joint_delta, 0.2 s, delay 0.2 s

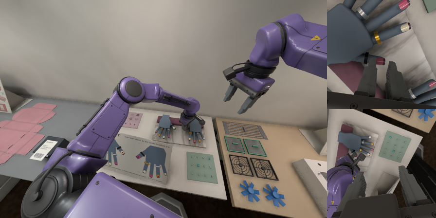R joints 138 23 62 83 97 112 -122, 498 -97 423, 0 0 -100, -71 -71 1, 60. L joints 106 7 45 73 -39 -67 130, 563 61 88, 0 0 -100, -89 46 0, 20. Torso joints 809. Base. Camera 124 32 705, 63 27 -73, 40 -92 0

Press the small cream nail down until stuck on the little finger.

R500501500502500499501500 L508502501505505496501500 B500500500
